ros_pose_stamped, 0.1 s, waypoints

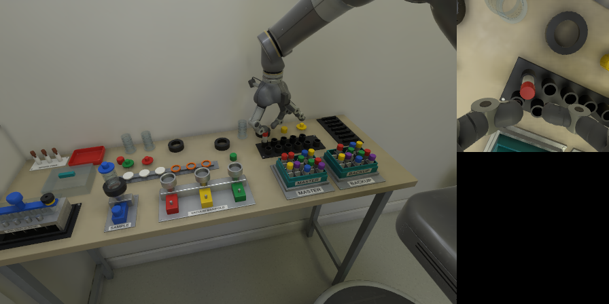R 580 298 77, 0 -1 -100, 40 -92 1, 19, tips 0 -22 158, 30 124 157, 0 20 160, -30 124 157. Base. Camera -103 547 554, 77 -12 -62, -18 -98 -4
pose: {position: {x: 0.5801, y: 0.2975, z: 0.0773}, orientation: {x: 0.979, y: 0.205, z: -0.003, w: 0.005}}
gripper: {position: 0.0186}
thumb: {thumb_x: 0.0000, thumb_y: -0.0224, thumb_z: 0.1578}
index: {index_x: 0.0303, index_y: 0.1244, index_z: 0.1569}
middle: {middle_x: 0.0000, middle_y: 0.0195, middle_z: 0.1603}
ring: {ring_x: -0.0303, ring_y: 0.1244, ring_z: 0.1572}
base: {forward: 0.0000, left: 0.0000, turn_left: 0.000}

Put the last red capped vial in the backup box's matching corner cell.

pose: {position: {x: 0.5870, y: 0.3064, z: 0.0647}, orientation: {x: 0.979, y: 0.204, z: 0.000, w: 0.002}}
gripper: {position: 0.0184}
thumb: {thumb_x: 0.0000, thumb_y: -0.0218, thumb_z: 0.1579}
index: {index_x: 0.0303, index_y: 0.1233, index_z: 0.1585}
middle: {middle_x: 0.0000, middle_y: 0.0193, middle_z: 0.1602}
ring: {ring_x: -0.0303, ring_y: 0.1250, ring_z: 0.1568}
